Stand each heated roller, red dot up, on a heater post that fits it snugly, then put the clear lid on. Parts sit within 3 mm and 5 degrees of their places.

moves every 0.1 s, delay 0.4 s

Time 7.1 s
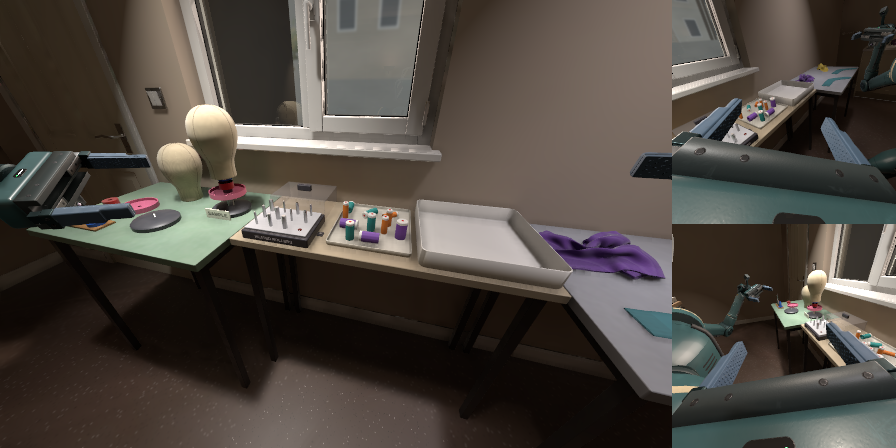C530 R559516286413507549548483586110e618586256 L424530332593508535531533411110e386582264

hold
R500497500 L500497500
R500490500e500491500 L500491500e500491500
R500482500e500482500 L500482500e500482500
R500476500e501475500 L500475500e500476501
R500475500e503474500 L500474500e499475502
R500476500e502475500 L500476500e499477501
R500478500e500479500 L500479500e500479500
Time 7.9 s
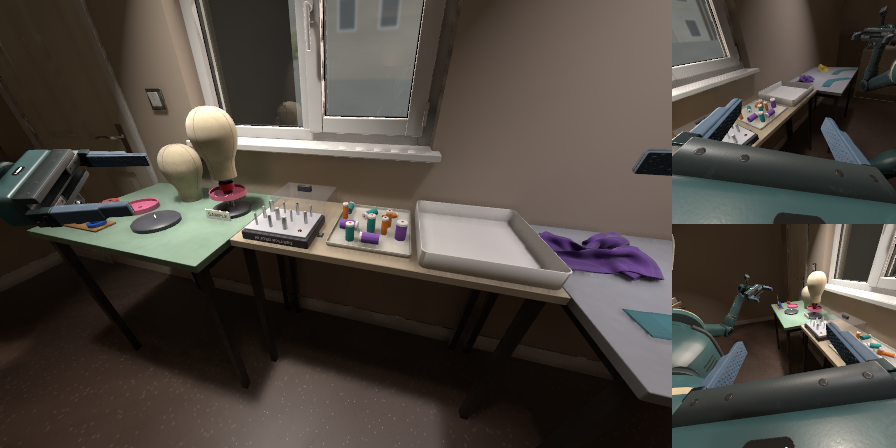C530 R559515286413507549548484586110e618587256 L424529332593508535531533411110e386582265

R500482500e497483500 L500483500e501481498
R500490500e495491500 L500489500e501487497
hold
hold
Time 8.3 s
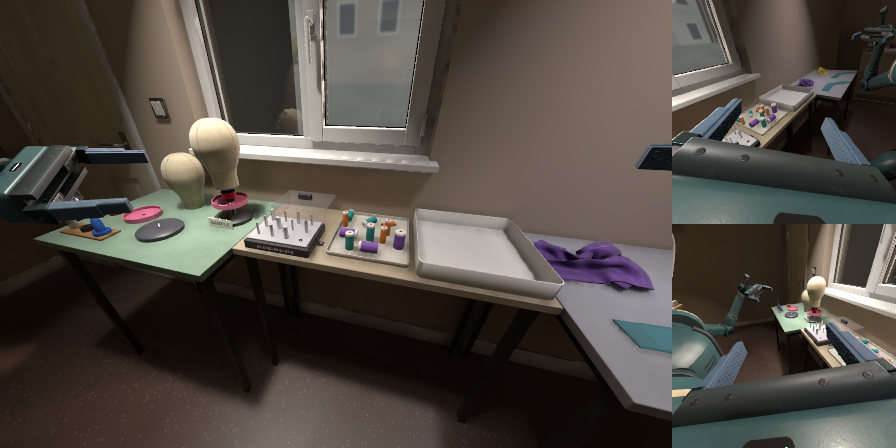C530 R559514286413507549548483586110e619585256 L424528332593508535531533411110e385581265

hold
hold
L500500500
B502498499
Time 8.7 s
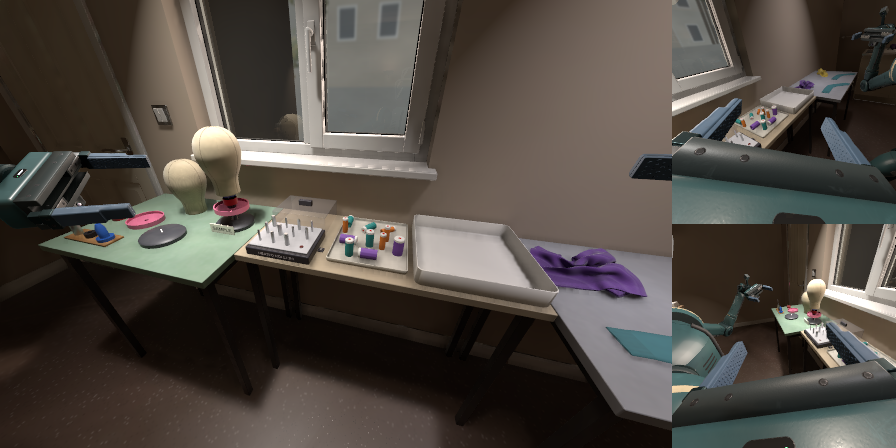C530 R559516286413507549548483586110e618586256 L424530332593508535531533411110e386582264

B507494498
B514489496
B521483493
B528477491
B533472489
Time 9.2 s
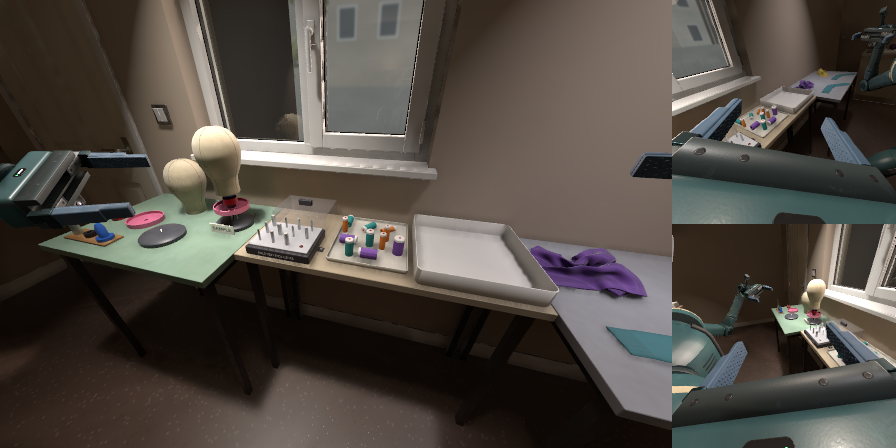C529 R559516286413507549548483586110e618586256 L424530332593507535531533411110e386582265

B538468488
B541465487
B544463486
B545462485
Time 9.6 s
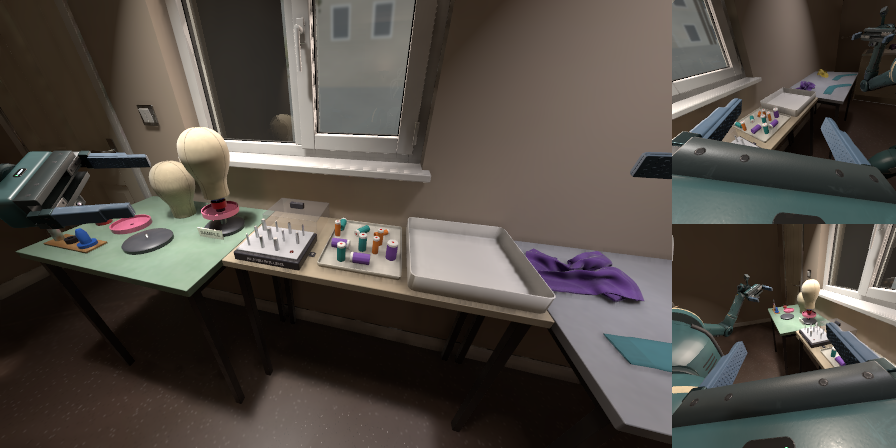C529 R559516286413507549548483586110e618586256 L424530332593507535531533411110e386582265

B545462485
B544462486
B542464487
B539467487
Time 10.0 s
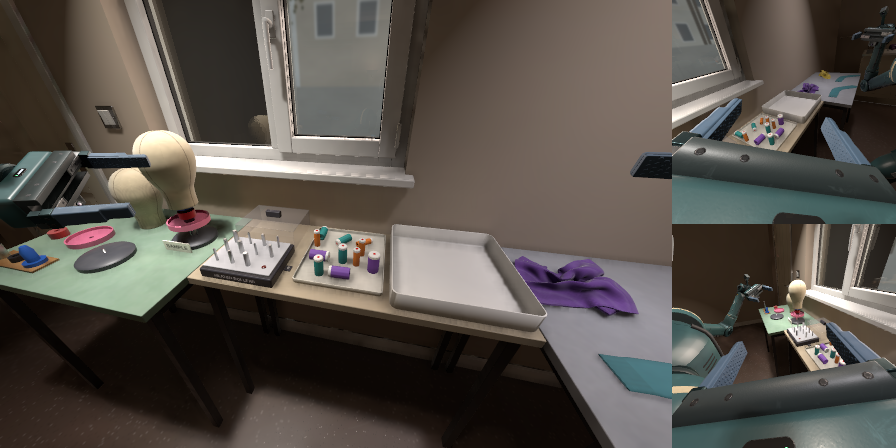C530 R559516286413507549548483586110e618586256 L424530332593508535531533411110e386582264

B535472488
B529476490
B523481493
B516486495
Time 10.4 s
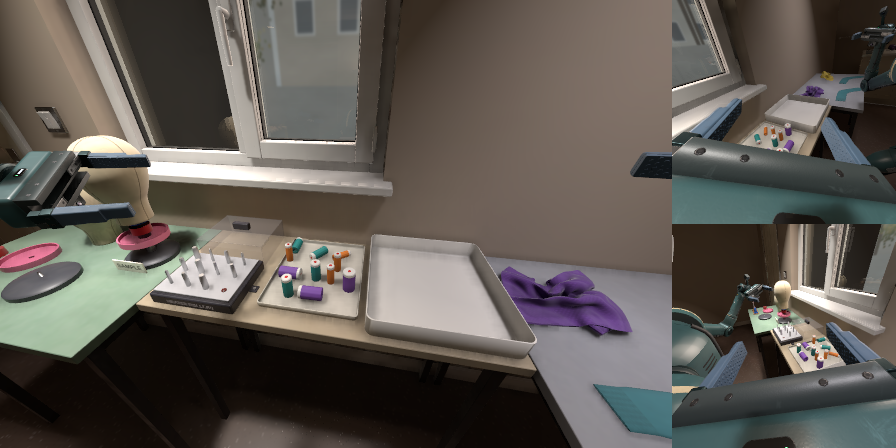C530 R559516286413507549548483586110e618586256 L424530332593508535531533411110e385581264

B509493497
hold
hold
hold
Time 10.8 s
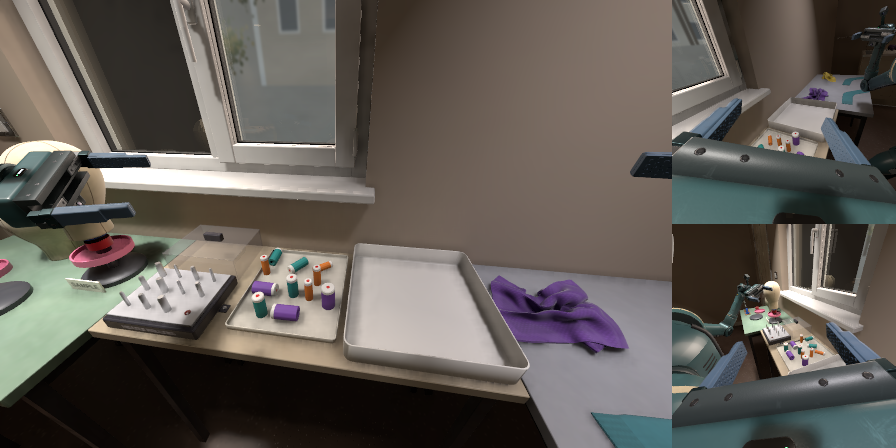C530 R559516286413507549548484586110e618586256 L424530332593508535531533411110e385581264

hold
hold
hold
L502500501499499501500
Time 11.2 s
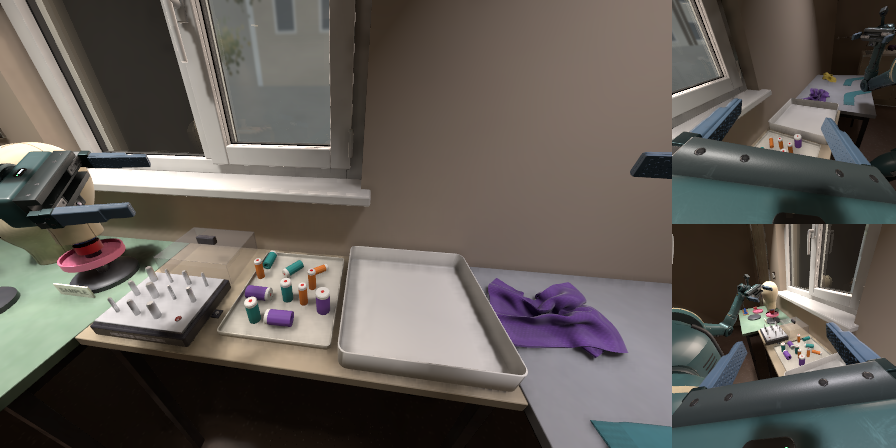C530 R559516286413507549548483586110e618586256 L424530332593507535531533411110e386581265

L505501502497498502500
L510504503493495504500
L514510504490492506500
L518525505487490508500
L519540506487490508500
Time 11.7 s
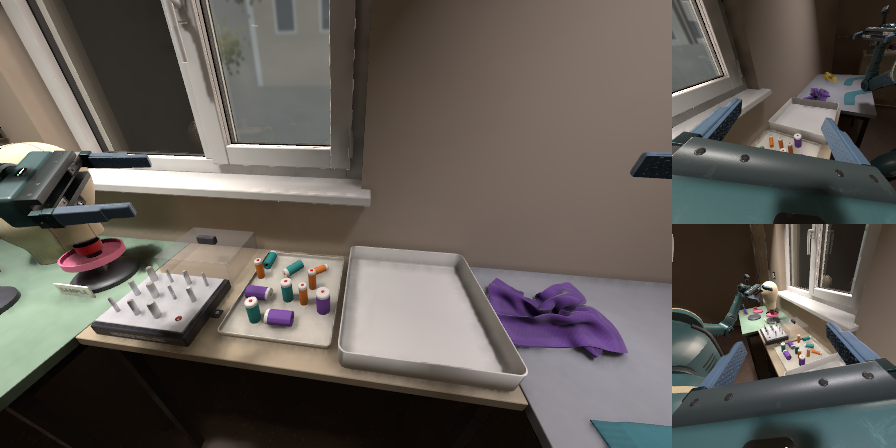C530 R559516286413507549548483586110e618586256 L425530332593509536531533411110e385581264

L518550506487490508500
L517553506487490508500
L517554505487490508500e500511486
L517555505487490508500e502511489
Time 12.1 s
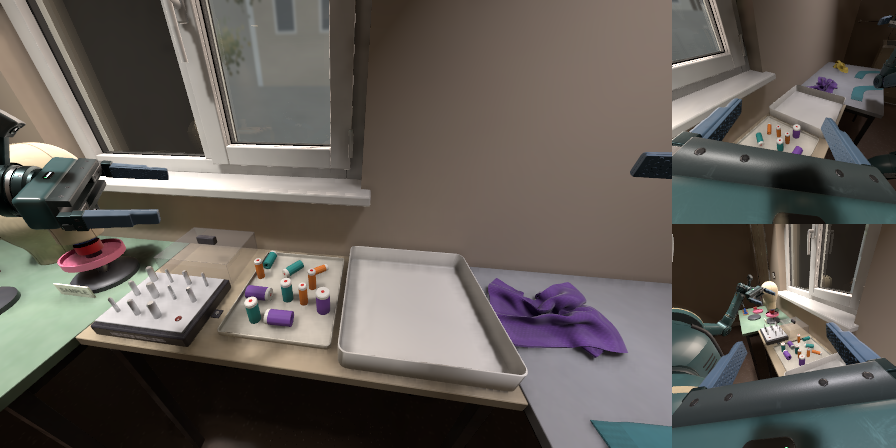C530 R559516286413507549548483586110e618586256 L431537334587523544539522411110e383580262

L518555505487491508500e503509492
L517555504487491509460e503507495
L517553504488491508460e505508498
L515549503489491507460e507509501
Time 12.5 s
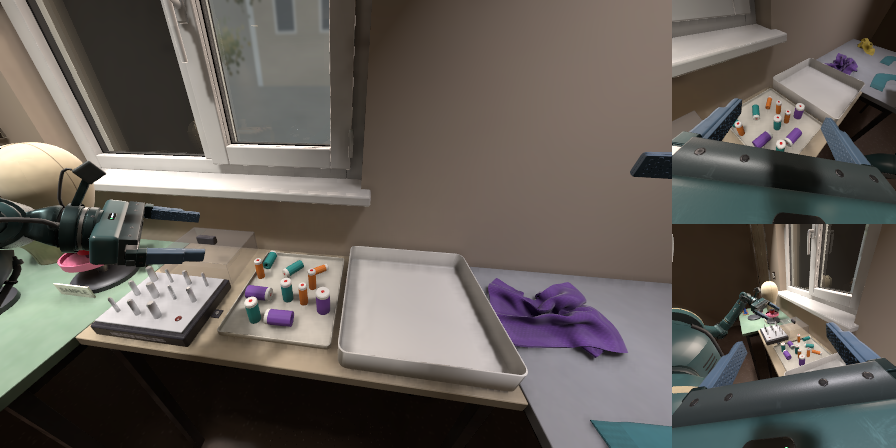C530 R559516286413507549548483586110e618586256 L439559336577541549550511414110e382585255

L511535502492493505460
L506521501495496504460
L502509501497499502465
hold
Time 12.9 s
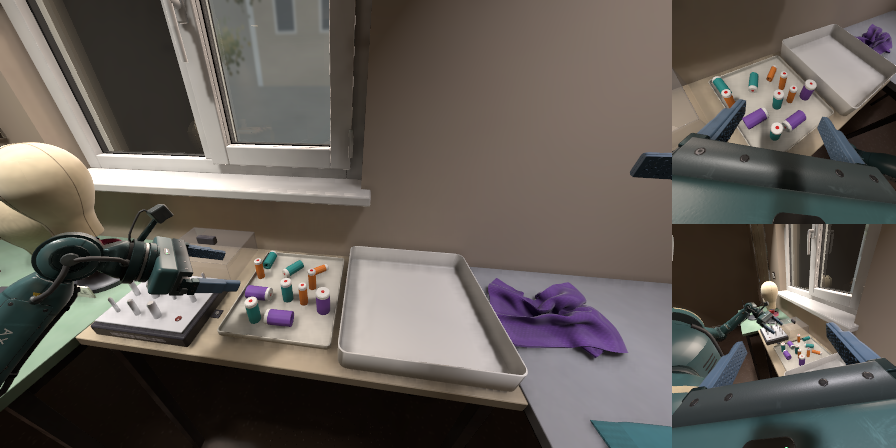C530 R559516286413507549548483586110e618586256 L446582338564558550560502420095e384589252

L500500500500500500500
hold
hold
hold
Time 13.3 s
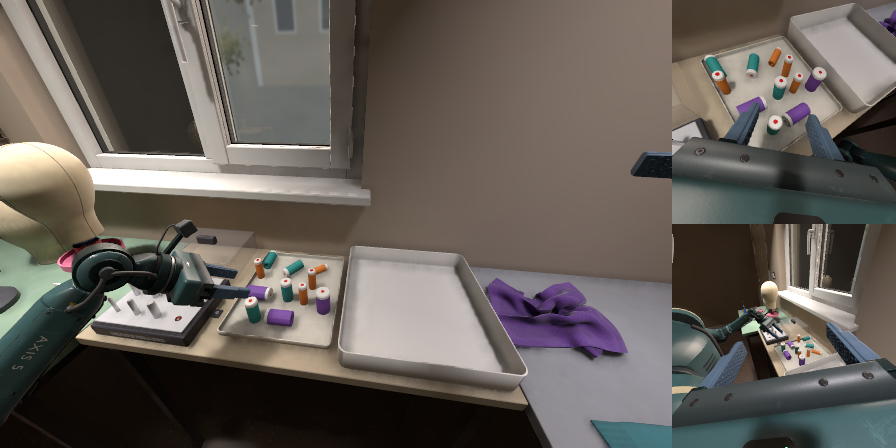C530 R559516286413507549548483586110e618586256 L448589338559564549564500423059e386591253

L500503501
L501508501
L502517503
L503525504
L503531505
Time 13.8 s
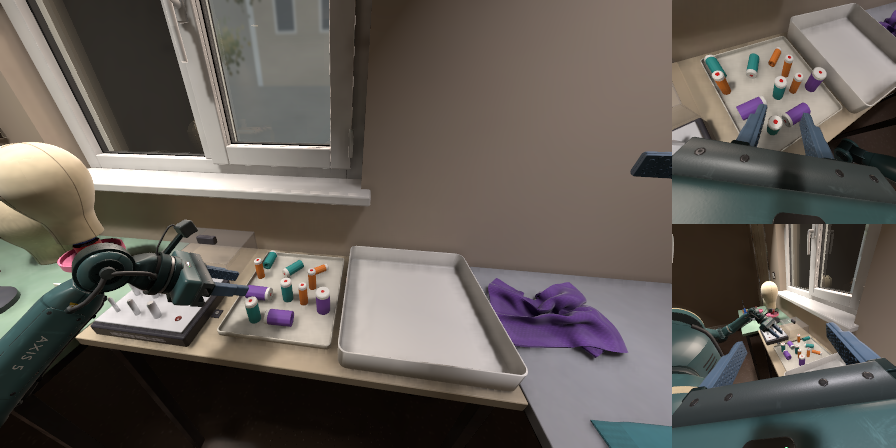C530 R559516286413507549548483586110e618586256 L448589338559564549564500423047e386591253

L503532506
L503531506
L503529505
L503521503
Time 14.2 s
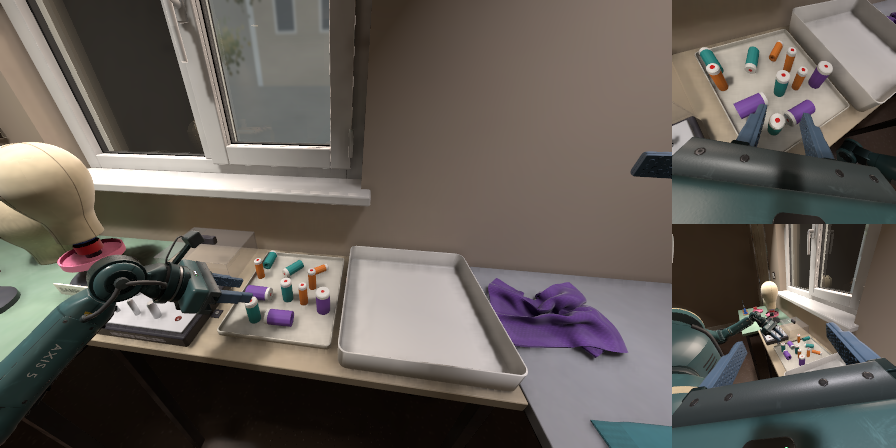C530 R559516286413507549548483586110e618586256 L449597340559564549564500423047e387593252

L501512502
L500504501
L500501500
hold
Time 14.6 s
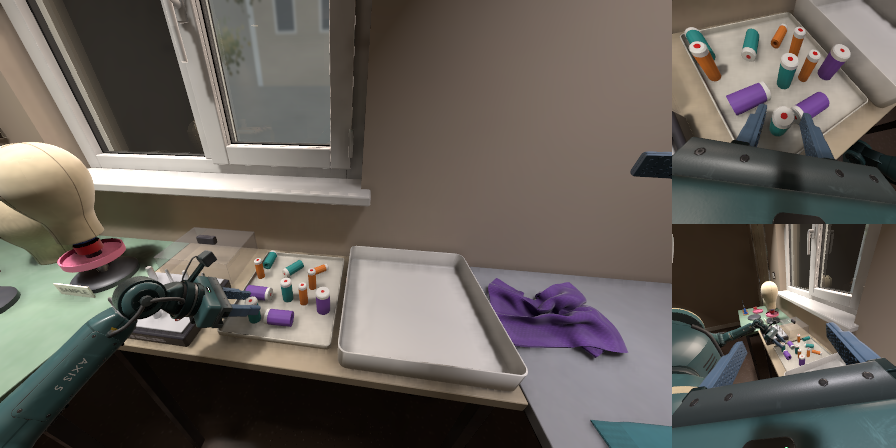C530 R559516286413507549548483586110e618586256 L450610342559564549564500423047e389597249

L500500500500500500460
L500500500500500500460
L500500500500500500460
L500500500500500500465
hold
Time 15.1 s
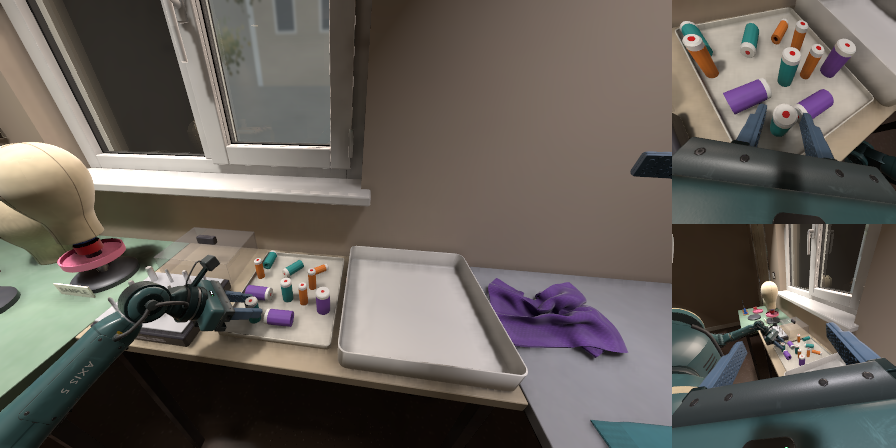C530 R559516286413507549548483586110e618586256 L451612342559564549564500423047e390598249

hold
hold
hold
L495496501500498500500
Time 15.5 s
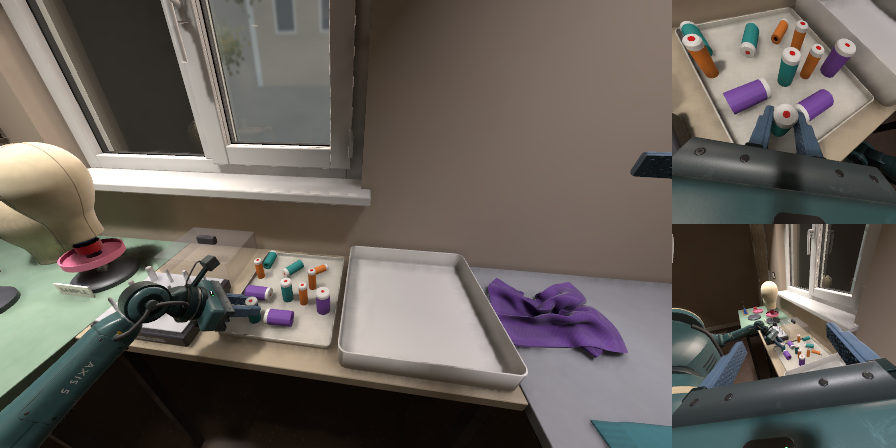C530 R559516286413507549548483586110e618586256 L451612342559564549564500423028e390598249

L489491503500495500500
L476481507500490500500
L464471510500486500500e490490497
L456465511500483500500
L454464511500481500500
L454464512500481500500
